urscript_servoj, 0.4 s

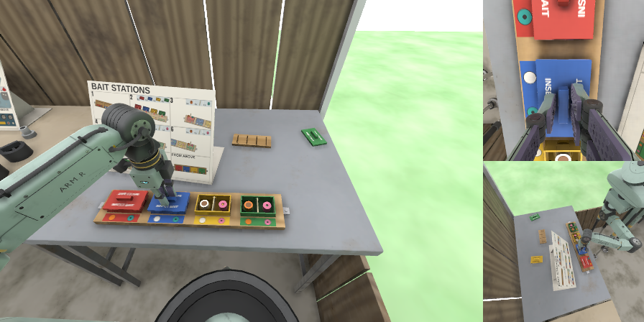R joints -86 96 77 126 -102 -97 61, 575 146 62, 0 0 -100, 98 -22 0, 18. Torso joints 611. Base. Camera 235 -14 522, 69 -12 -72, -17 -98 0
servoj([-1.5034, 1.6719, 1.3357, 2.1992, -1.7879, -1.7001, 1.0678])
rq_move(217)
set_torso([0.611])
set_base([0.000, 0.000, 0.0000])

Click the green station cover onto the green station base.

servoj([-1.5003, 1.6825, 1.3124, 2.1929, -1.8096, -1.7131, 1.0654])
rq_move(203)
